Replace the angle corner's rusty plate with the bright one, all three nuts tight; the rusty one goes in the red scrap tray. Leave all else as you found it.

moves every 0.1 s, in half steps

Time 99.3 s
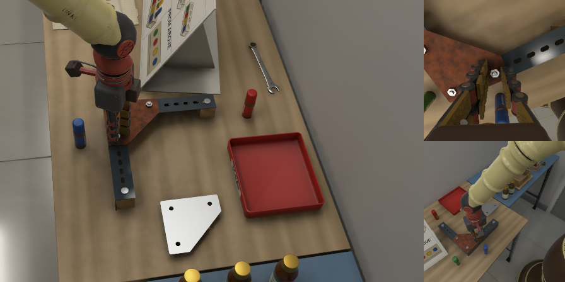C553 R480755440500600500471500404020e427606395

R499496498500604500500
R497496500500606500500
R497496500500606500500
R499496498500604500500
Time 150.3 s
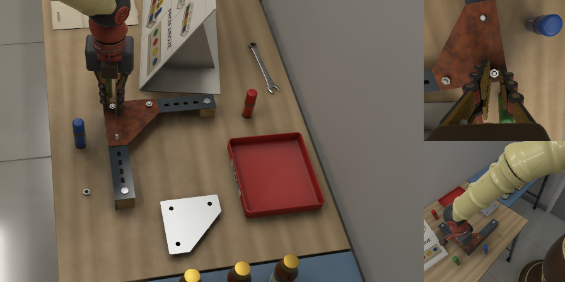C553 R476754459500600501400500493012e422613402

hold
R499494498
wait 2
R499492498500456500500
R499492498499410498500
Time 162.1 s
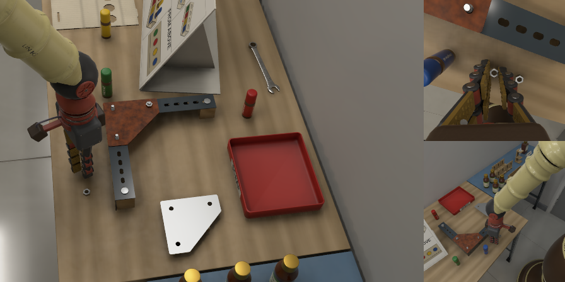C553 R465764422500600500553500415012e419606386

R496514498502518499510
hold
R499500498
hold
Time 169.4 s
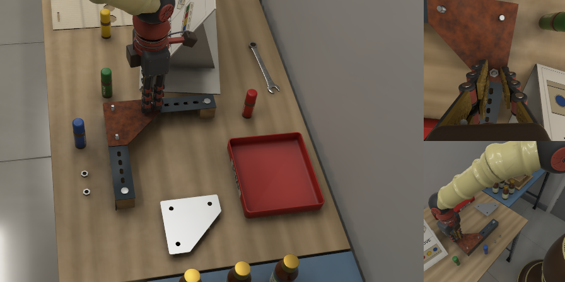C553 R496754463500600500462500593019e433622405

R499498498500602500500
R499496498500604500500
R497496500500604500500
R496496498502606499500
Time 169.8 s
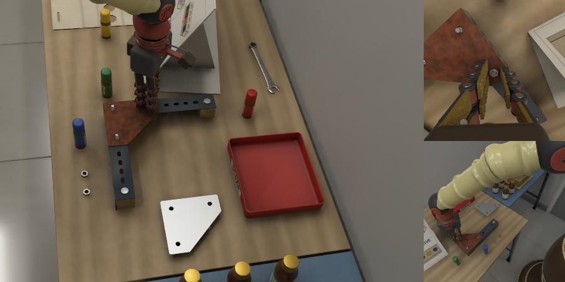C553 R496755463500600500547500588019e433622405

R496496498503606500500
R499496498501604502500
R499496498501604502500
R499496498500604500500
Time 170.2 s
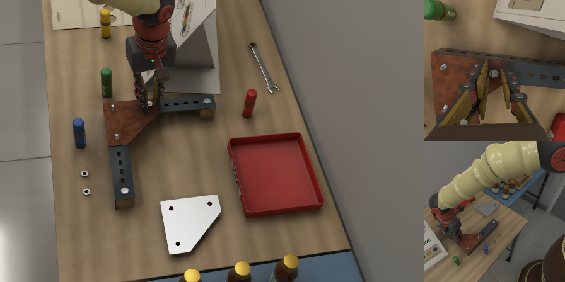C553 R496755463500600501596500527019e433622405

R498496497500606500500
R496496498501606502500
R496496498501604502500
R499496498501604502500
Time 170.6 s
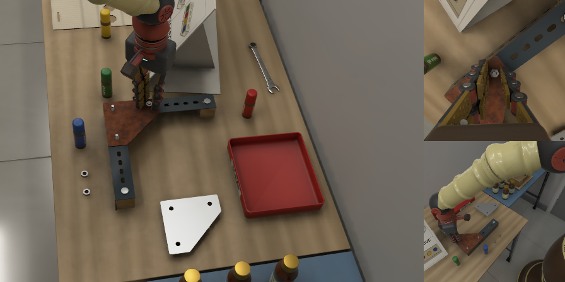C553 R496754463500600500587500450019e433622405

R499496498500604500500
R499496498500604500500
R497496500501606502500
R497496500501606502500
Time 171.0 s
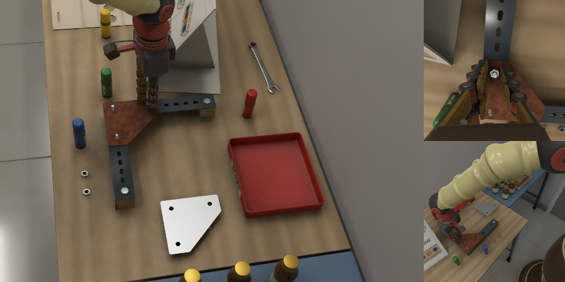C553 R496754463500600500534500406019e433622405

R498496497500604500500
R498496497500604500500
R496496498501604502500
R497496500501604502500
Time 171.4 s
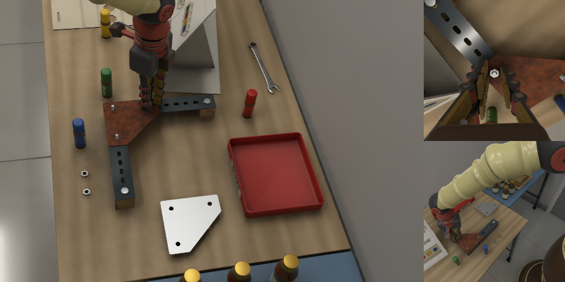C553 R496754463500600500457500410019e433622405

R499496498500606500500
R499496498500606500500
R497496500502604499500
R496496498502598499481
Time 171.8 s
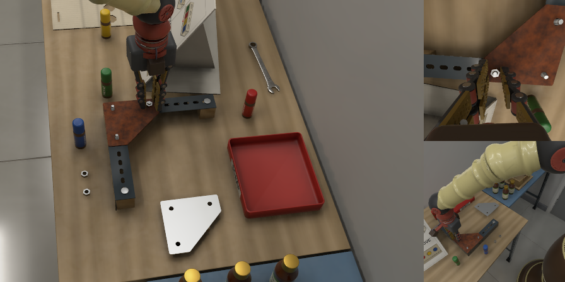C553 R496755463500600500403500477019e433622405

R496496498500566500500
R499496498500530500500
R499496498500510500500
hold
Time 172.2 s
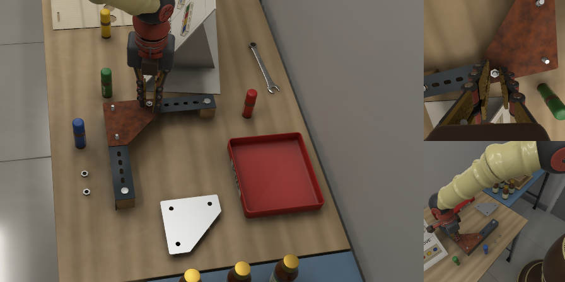C553 R496755463500600500400500500013e433622405

hold
hold
hold
hold
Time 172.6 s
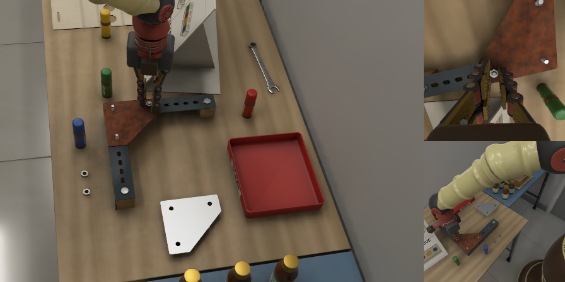C553 R496755463500600500400500499011e433622405

R499494498502456499500
R499494498502410499500
R500494500499394498500
R500494500499394498500
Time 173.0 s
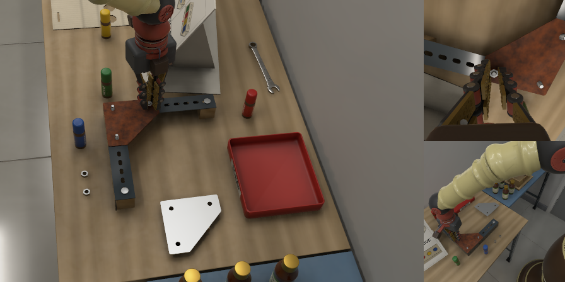C553 R496755463500600500414500449011e433622405

R500494500500394497500
R500494500502394499500
R500494500502394499500
R500494500500394497500
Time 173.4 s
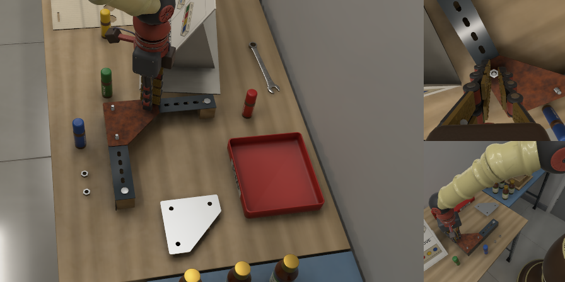C553 R496755463500600500478500403011e433622405

R498494501500394497500
R498494501500394497500
R498494501500394497500
R498494501499394498500
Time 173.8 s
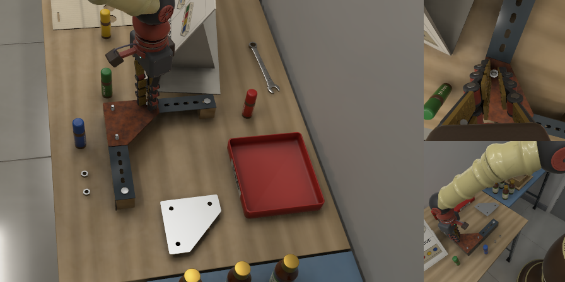C553 R496755463500600500563500422011e433622405

R497494500499394498500
R497494500502394499500
R497494500502396499500
R497494500499396498500
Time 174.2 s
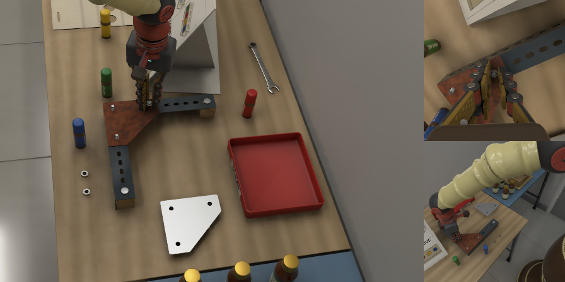C553 R496754463500600500600500491011e433622405

R497494500499394498500
R497494500500394497500
R497494500502394499500
R497494500500394500500
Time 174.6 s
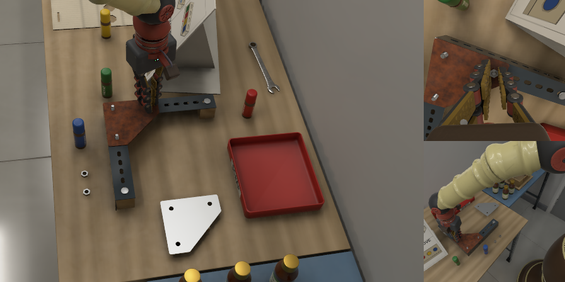C553 R496754463500600500575500566011e433622405

R497494500499394498500
R497494500500394497500
R499494498500394497500
R499496498499394498500
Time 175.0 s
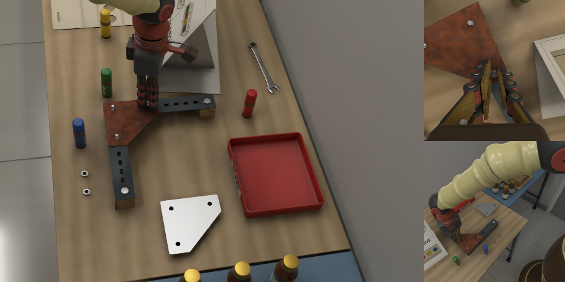C553 R496754463500600500515500599011e433622405

R499496498499394498500
R499494498499402498510
R499496498502438499509
hold
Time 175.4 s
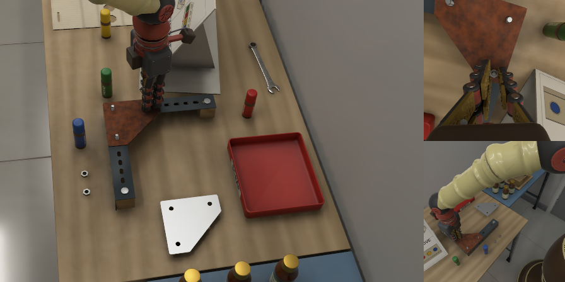C553 R496754463500600501449499586013e433622405

hold
hold
hold
R496496498500508500500
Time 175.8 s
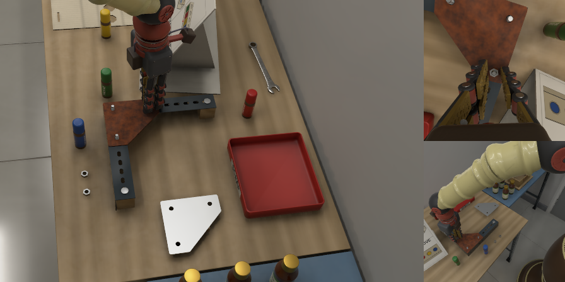C553 R496754463500600501450499587020e433622405

R496494498500544500500
R498494497500584500500
R499496498500602500500
R499498498501604502500
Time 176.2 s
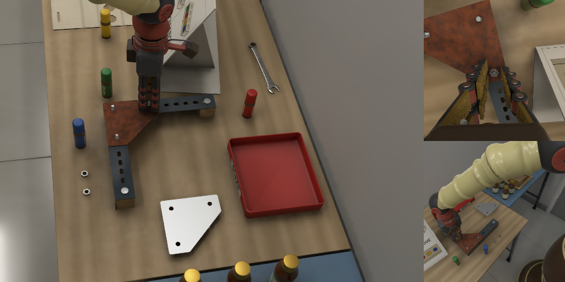C553 R496754463500600500500500600020e433622405

R497496500501604502500
R496496498500604500500
R496496498500604500500
R499496498501606502500
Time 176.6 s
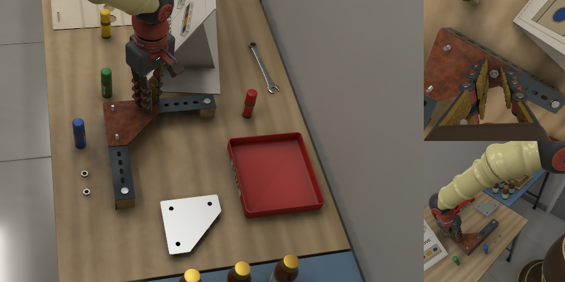C553 R496754463500600500578499563020e432622405

R499496498501606502500
R499496498500604500500
R496496498500604500500
R497496500501606502500
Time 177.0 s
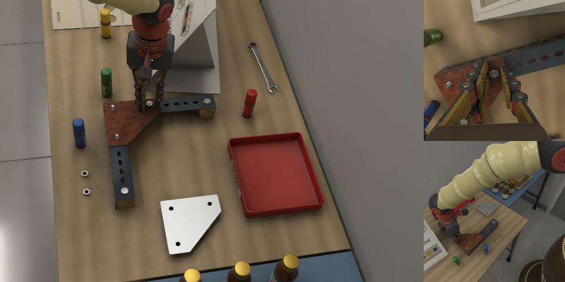C553 R496754463500600500599500488020e432622405

R499496498501606502500
R499496498501604502500
R496496498500604500500
R496496498500604500500
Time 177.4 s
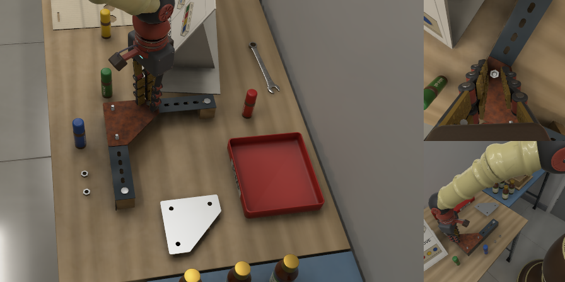C553 R496754463500600500561500420020e433622405

R497496500501604502500
R499496498501606502500
R499496498500606500500
R498496497500604500500
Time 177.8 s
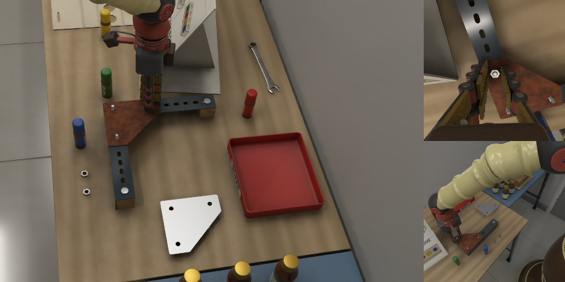C553 R496754463500600500485500401020e433622405

R496496498501604502500
R498496497503604500500
R499496498500604500500
R497496500500606500500
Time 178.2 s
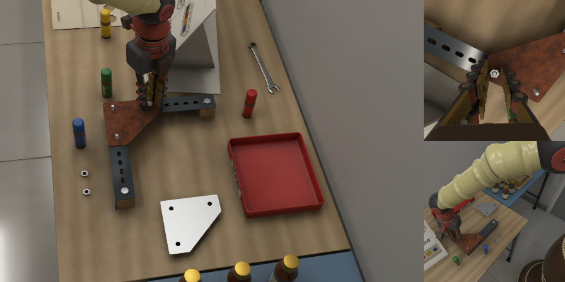C553 R496754463500600500419500441020e433622405

R497496500500606500500
R498496497500598500480
R499496498502566499500
R497496500502530499500
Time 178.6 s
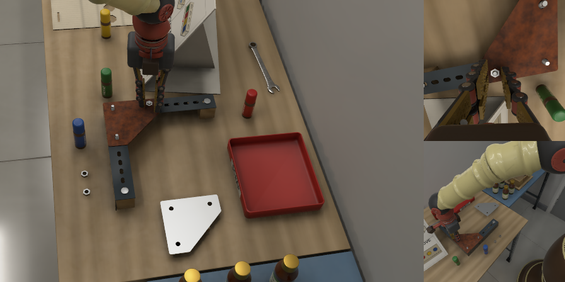C553 R496754463500600500400500495020e433622405

R496496498500510500500
hold
hold
hold
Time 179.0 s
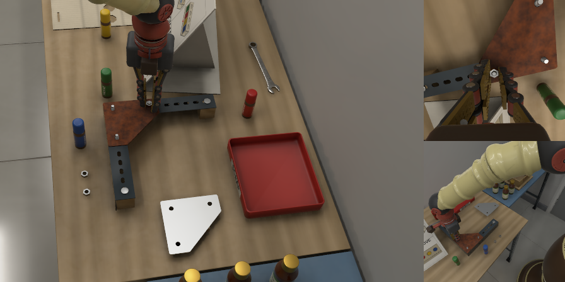C553 R496754463500600500400500500012e433622405

hold
hold
R500494500500454500500
R500494500500410500500
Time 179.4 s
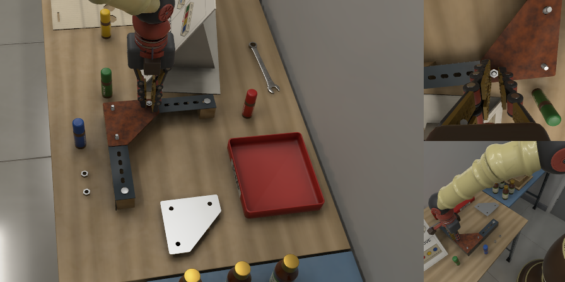C553 R496754463500600500401500486011e433622405

R500494500502396499500
R500494500502394499500
R500494500500392497500
R500494500500392497500
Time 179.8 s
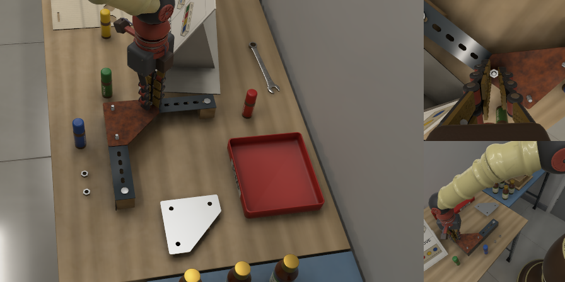C553 R496754463500600500441500419011e433622405

R498494501500394497500
R498494501502394499500
R498494501502392499500
R498494501500392497500
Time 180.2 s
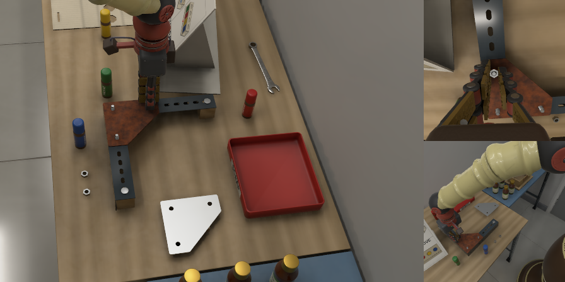C553 R496754463500600500517500401011e433622405

R498494501500394497500
R498494501499394498500
R498494501499392498500
R498494501502392499500
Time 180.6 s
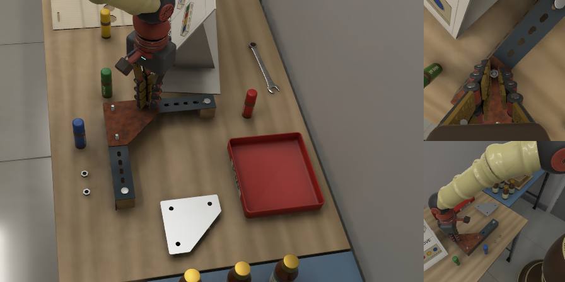C553 R496754463500600500583500444011e433622405

R498494501502394499500
R497494500500394497500
R497494500500392497500
R497494500499392498500
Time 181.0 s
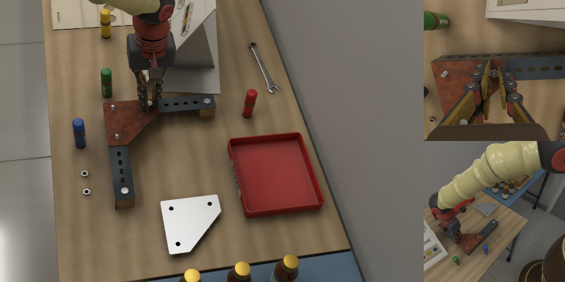C553 R496754463500600500595500531011e433622405

R497494500499394498500
R497494500500394500500
R497494500500394500500
R497494500500394497500
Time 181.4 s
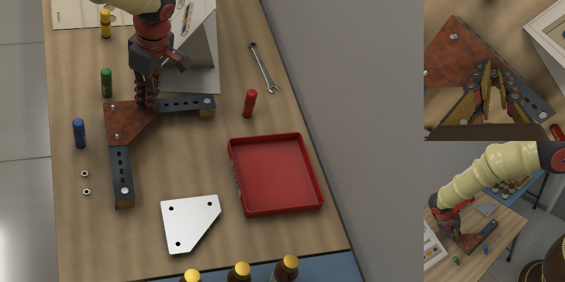C553 R496754463500600500543500590011e433622405

R497494500500394497500
R497494500502394499500
R499494498500396500500
R499494498499402498510
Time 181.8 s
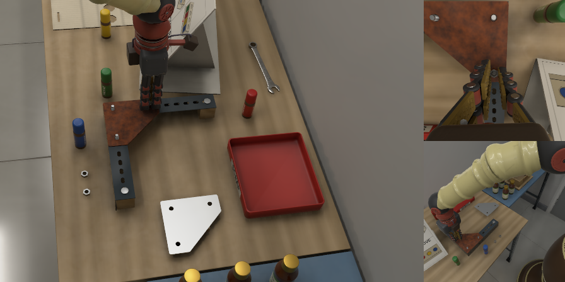C553 R496754463500600500466500594011e433622405

R499494498500438497509
R499494498502478499500
hold
Re511506511
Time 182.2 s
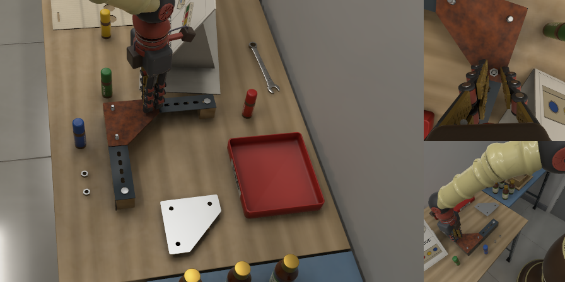C553 R496754463500600501449500586020e432622405

hold
R496498498500508500500
R496498498500546500500
R497496500500584500500
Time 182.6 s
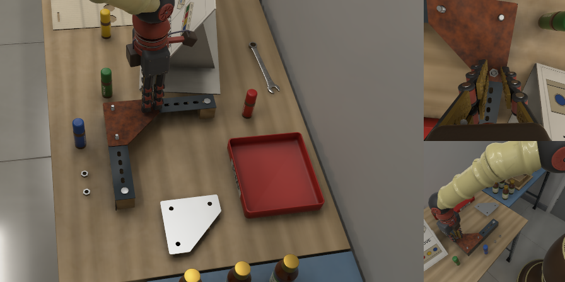C553 R496754463500600500471500596020e433621405

R499496498501602502500
R498498497501604502500
R498498497500604500500
R497496500500604500500
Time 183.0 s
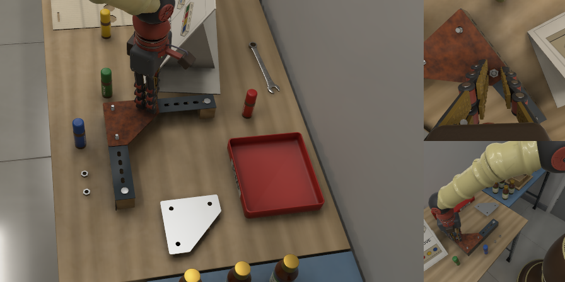C553 R496754463500600500547500588020e433622405

R497494500500606500500
R498496497501606502500
R499496498501604502500
R499496498500604500500
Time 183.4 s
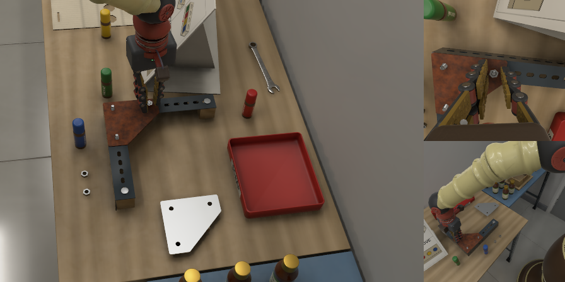C553 R496754463500600500596500527020e433622405

R497496500500604500500
R496496498501604502500
R496496498501606502500
R498496497500606500500
